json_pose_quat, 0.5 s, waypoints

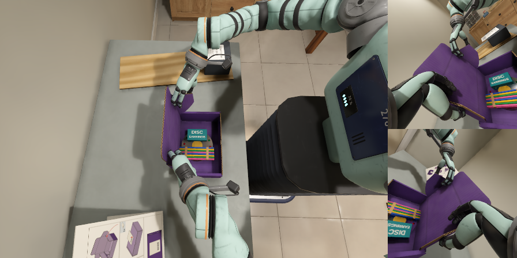R 484 -105 993, 14 20 -97, 55 80 24, 37, tips 10 12 105, 18 62 106, 4 63 105. L 481 96 994, 15 -19 -97, -57 79 -24, 38, tips 10 -13 105, 18 -63 105, 3 -63 105. Base. Camera 445 182 1533, 1 -33 -94, -100 -3 0
{"right": {"position": [0.484, -0.105, 0.993], "rotation": [0.037, 0.298, 0.947, 0.118], "gripper": 0.037, "thumb": [0.010, 0.012, 0.105], "index": [0.018, 0.062, 0.106], "middle": [0.004, 0.063, 0.105]}, "left": {"position": [0.481, 0.096, 0.994], "rotation": [0.040, -0.306, 0.944, -0.115], "gripper": 0.038, "thumb": [0.010, -0.013, 0.105], "index": [0.018, -0.063, 0.105], "middle": [0.003, -0.063, 0.105]}, "base": [0.000, 0.000, 0.000]}

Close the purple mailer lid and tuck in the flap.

{"right": {"position": [0.484, -0.092, 0.994], "rotation": [-0.002, 0.493, 0.843, 0.216], "gripper": 0.013, "thumb": [0.012, 0.020, 0.105], "index": [0.018, 0.059, 0.105], "middle": [0.004, 0.059, 0.105]}, "left": {"position": [0.482, 0.082, 0.994], "rotation": [0.001, -0.501, 0.839, -0.212], "gripper": 0.012, "thumb": [0.013, -0.018, 0.104], "index": [0.018, -0.059, 0.105], "middle": [0.003, -0.059, 0.105]}}
